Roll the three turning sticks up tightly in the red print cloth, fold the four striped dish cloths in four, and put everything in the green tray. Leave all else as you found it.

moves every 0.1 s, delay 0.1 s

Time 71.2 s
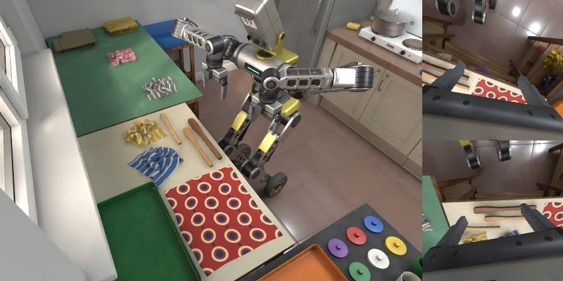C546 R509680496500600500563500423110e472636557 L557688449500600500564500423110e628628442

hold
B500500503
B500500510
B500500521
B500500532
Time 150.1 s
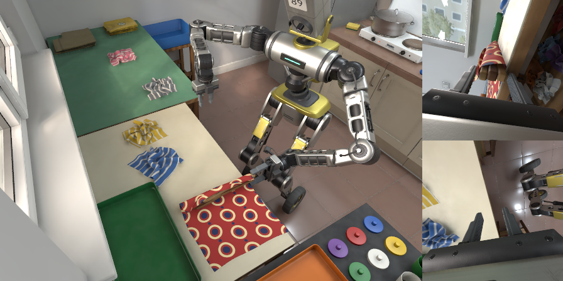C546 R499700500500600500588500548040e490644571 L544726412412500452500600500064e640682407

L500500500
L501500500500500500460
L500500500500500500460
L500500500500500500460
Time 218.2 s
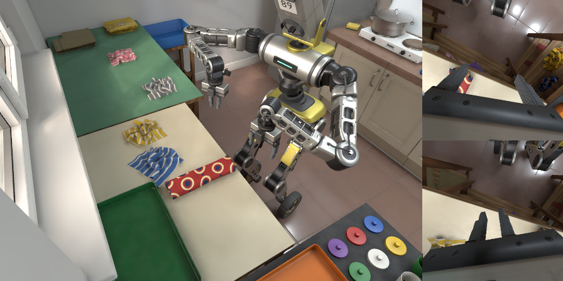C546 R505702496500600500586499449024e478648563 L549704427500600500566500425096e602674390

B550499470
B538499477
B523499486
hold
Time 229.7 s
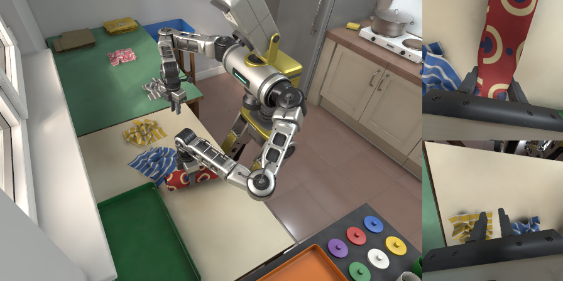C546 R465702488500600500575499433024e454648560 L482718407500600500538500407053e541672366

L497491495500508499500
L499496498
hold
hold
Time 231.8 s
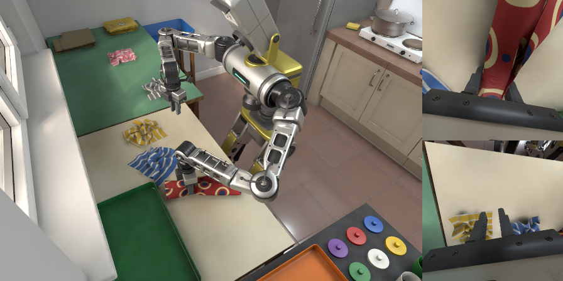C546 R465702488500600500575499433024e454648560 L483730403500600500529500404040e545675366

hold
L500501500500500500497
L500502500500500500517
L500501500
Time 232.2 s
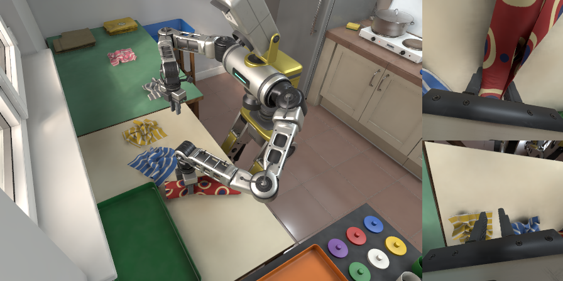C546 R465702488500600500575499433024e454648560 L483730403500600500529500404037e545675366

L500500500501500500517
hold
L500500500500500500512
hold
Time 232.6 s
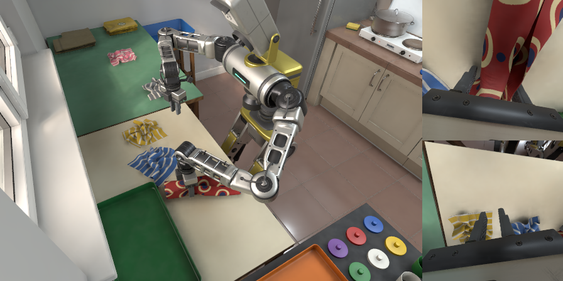C546 R465702488500600500575499433024e454648560 L483731403500600500529500404074e545675366

L500500500500500500516
hold
L501499501
L507499503
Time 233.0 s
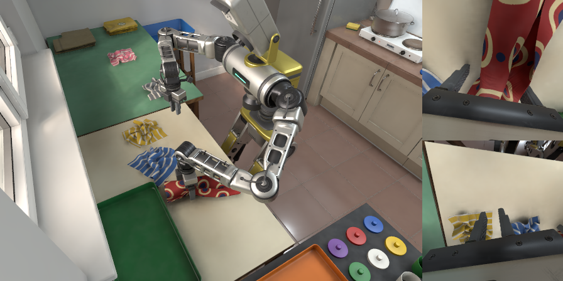C546 R465702488500600500575499433024e454648560 L483731403500600500529500404090e545675366

L514498504
L519499505
L520500506
L518502506
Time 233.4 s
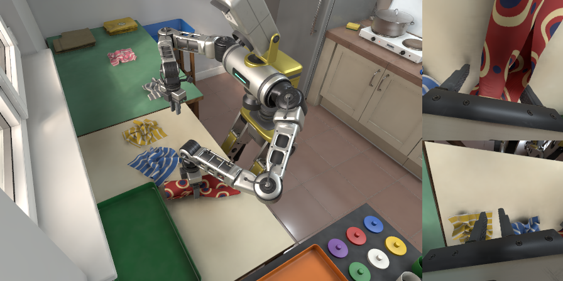C546 R465702488500600500575499433024e454648560 L489730405500600500529500404090e550676364

L515503505
hold
hold
L500500500
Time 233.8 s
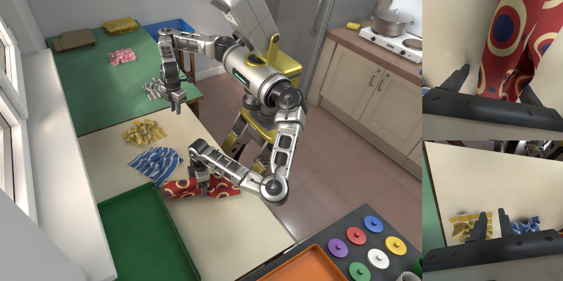C546 R465702488500600500575499433024e454648560 L494731407500600500529500404090e552676364

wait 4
L500500500500500500509
L500499499
L501499498500500500509
L501498496
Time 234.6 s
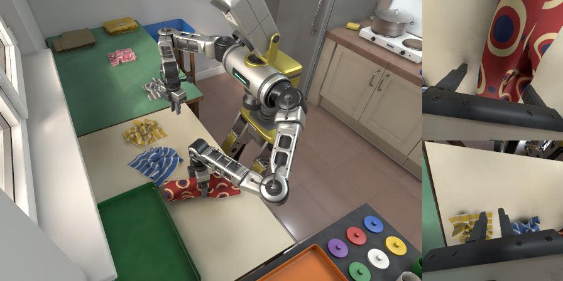C546 R465702488500600500575499433024e454648560 L494731406500600500529500404108e552676364

L501497496
L500494497
L500490498
L500485498
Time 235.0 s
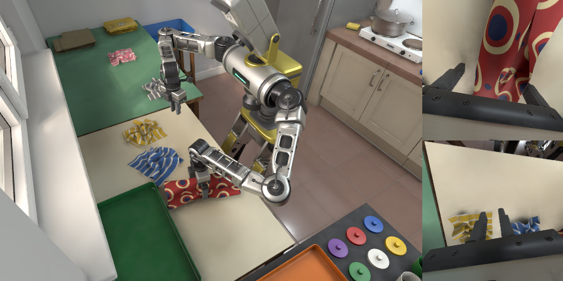C546 R465702488500600500575499433024e454648560 L494729405500600500529500404108e553675363

L500481498
L500479499
L501478499
L504477498500501500500
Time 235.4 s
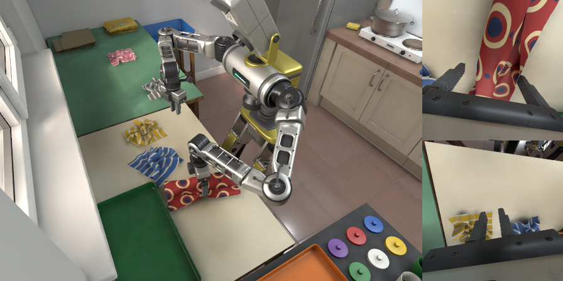C546 R465702488500600500575499433024e454648560 L494721404500600500529500404108e552671362

L508477498500503500500
L514476496500504500500
L520475495500505500500
L524475495500505500500
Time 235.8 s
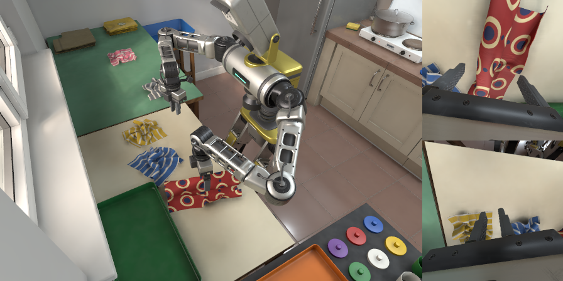C546 R465702488500600500575499433024e454648560 L499710403499600500525500403108e556667359

L524478495500505500500
L520483496500505499500
L514489497500505499500
L507495499
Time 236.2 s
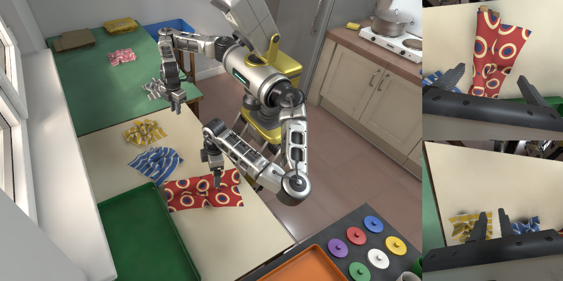C546 R465702488500600500575499433024e454648560 L508702401500600500517500401108e563662356

hold
L500500500
hold
B499500500
B493500500
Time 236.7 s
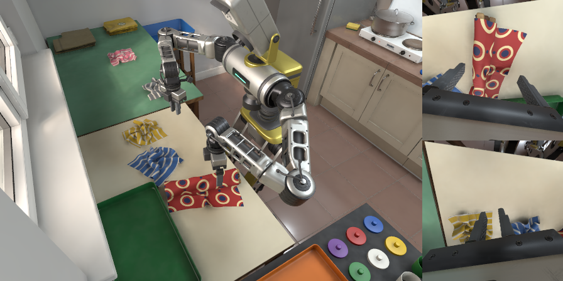C546 R465702488500600500575499433024e454648560 L509701401500600500516500401108e564662356

B481500500
B467500500
B455500500
B446500500
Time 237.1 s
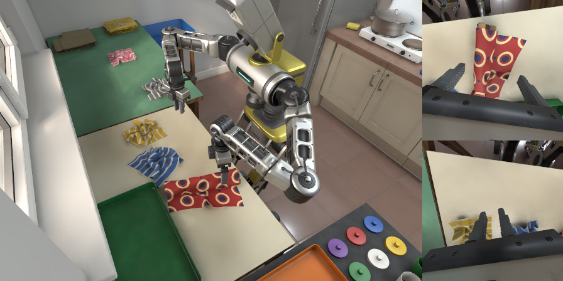C546 R473702493501600500575499433024e465648566 L518701405500600500516500401108e575662362

B440500499
B437500499
B438500500
B442500500
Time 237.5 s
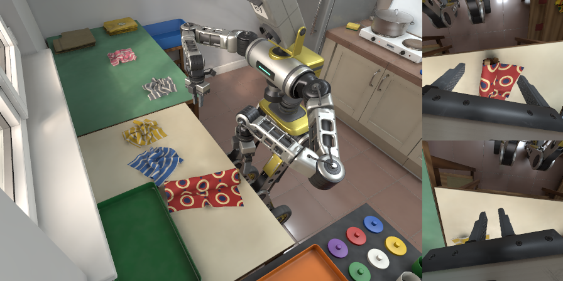C546 R496702505500600500575499433024e488648578 L540701418500600500515500401108e598662375

B449500500
B459500500
B471500500
B485500500
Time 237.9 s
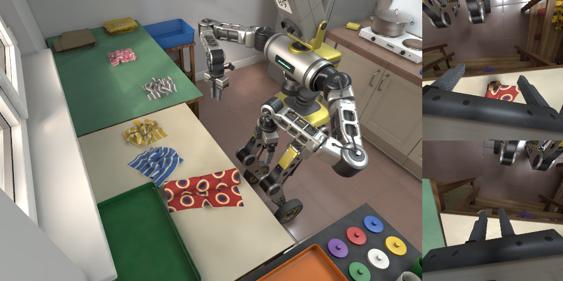C546 R515702515500600500575500433024e505648587 L559701427500600500516500401108e614662383

hold
hold
hold
hold
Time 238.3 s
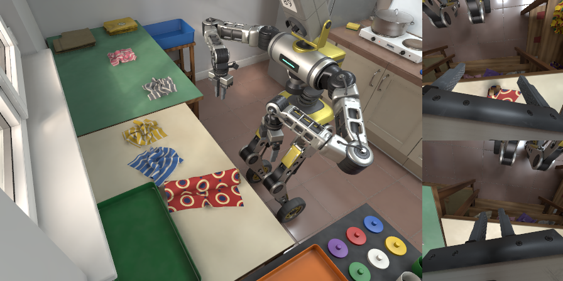C546 R516702516500600500575499433024e505648587 L560701428500600500516500401108e615662384

hold
hold
L491502496500499500492
L480504491500499500483
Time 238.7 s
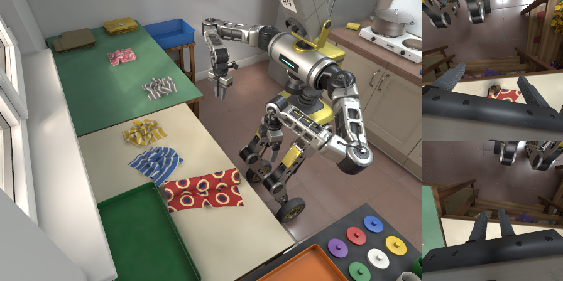C546 R516702516500600500575499433024e505648587 L559701428500600500516500401103e614662384

L467507485500498500500
L457510480500498500490
L452513478
L453515478500499500491
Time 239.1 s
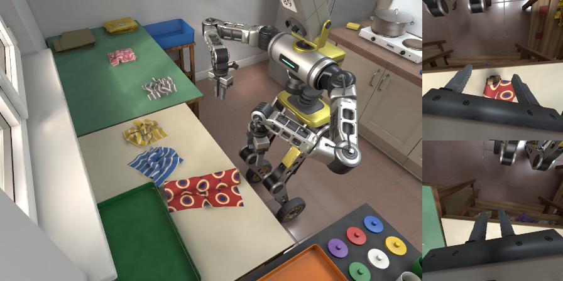C546 R516702516500600500575500433024e505648587 L542705420501600501518500402081e604665387

L461515482499498501500
L472516488499498501500
L485519494
L494523498
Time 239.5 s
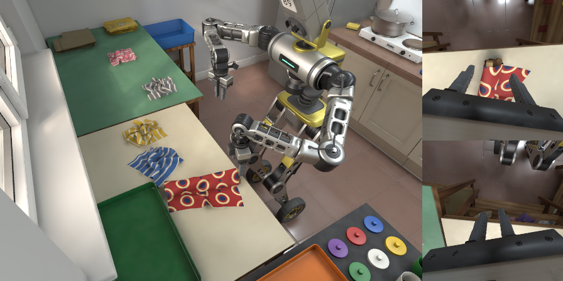C546 R516702516500600500575499433024e505648587 L530713415501600500520500402072e597667390

L498526500
L498528500
L498528500
L499526500
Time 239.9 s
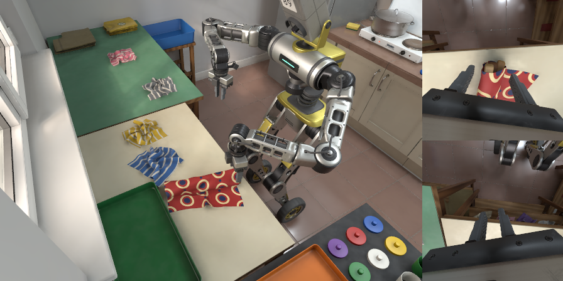C546 R516702516500600500575499433024e505648587 L529724415500600500520500402072e597672392

L499520500
L500514500e500502501
hold
hold
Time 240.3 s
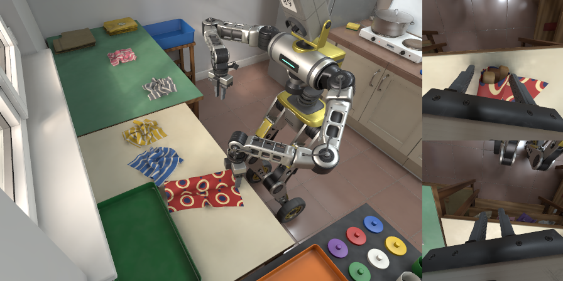C546 R516702516500600500575499433024e505648587 L529731415500600500520500402072e597673392

L500500500
hold
L500500500500500500488
hold
hold
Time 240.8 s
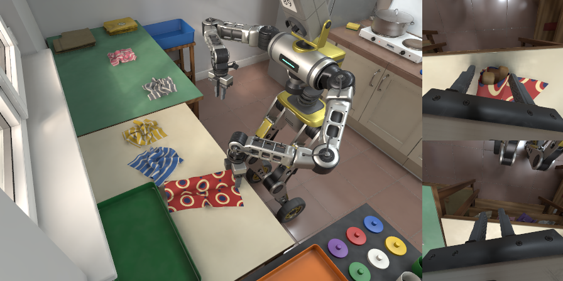C546 R516702516500600500575499433024e505648587 L529731415500600500520500402060e597673392

hold
L500500500500500500488
hold
L500500500500500500490
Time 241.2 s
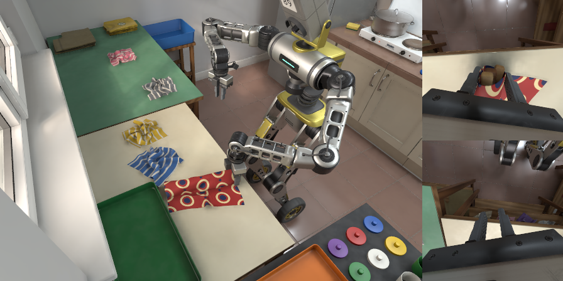C546 R516702516500600500575499433024e505648587 L529730415500600500520500402048e597673392

hold
hold
hold
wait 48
L500500500500500500496
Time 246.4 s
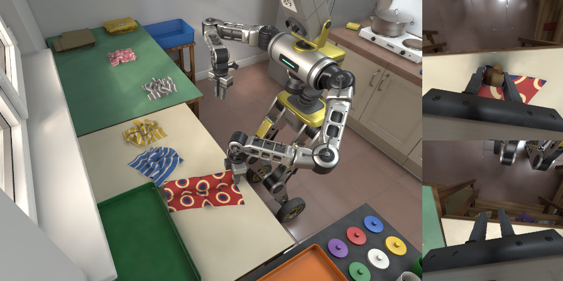C546 R516702516500600500575499433024e505648587 L529730415500600500520500402038e597673392

hold
L500500500500500500496
hold
L500500500500500500496
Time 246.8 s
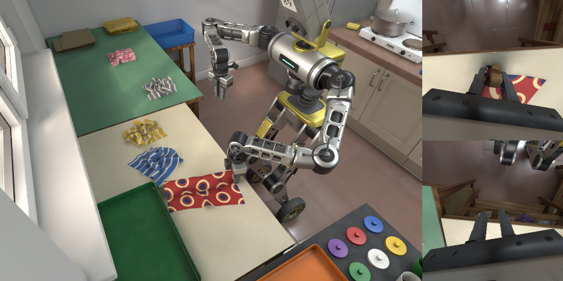C546 R516702516500600500575499433024e505648587 L529730415500600500520500402030e597673392

hold
L500500500500500500496
hold
hold
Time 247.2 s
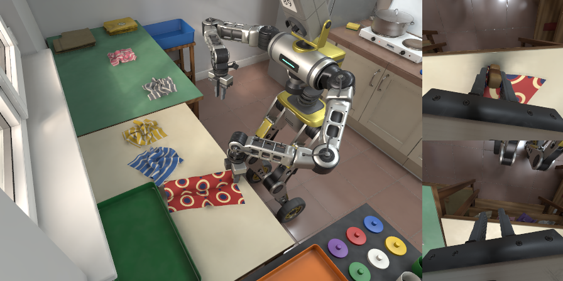C546 R516702516500600500575499433024e505648587 L529730415500600500521500402025e597673392

hold
L500500500500500500496
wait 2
L500500502500498500500
L500500505500495500500
L500500509500494500500
L501500512500494500500
L502500514500494500500
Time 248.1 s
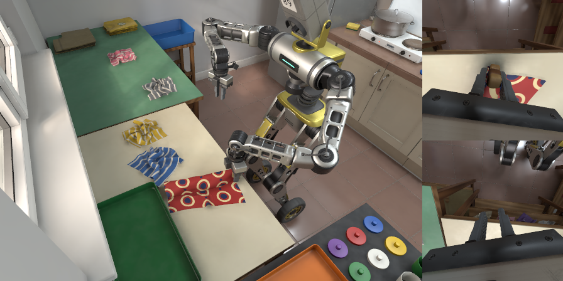C546 R516702516500600500575499433024e505648587 L529730417500600500527500404025e597674393

L502500517500494500500
L501500519500494500500
L501500519500495500500
L501500518500495500500
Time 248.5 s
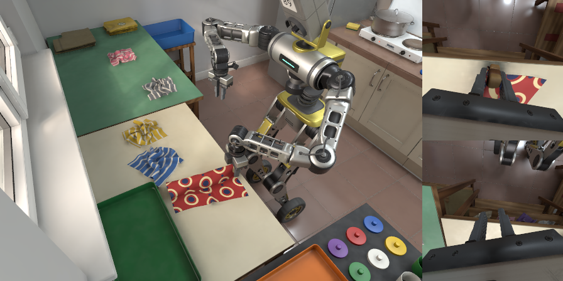C546 R516702516500600500575499433024e505648587 L529730425500600500535500406025e595676395

L501500518501495500500
L501500516501494500500
L501500513500494500500
L501500510500495500500
